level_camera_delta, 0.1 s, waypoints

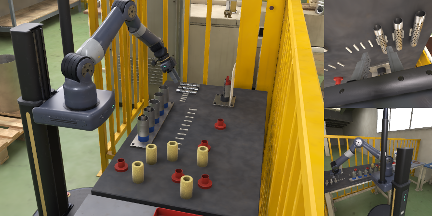R 84 826 1978, 51 85 -15, 27 0 96, 36. Base. Camera 908, 0 45 89, 100 0 0

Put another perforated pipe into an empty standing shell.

R504527510499500495500 B500500500
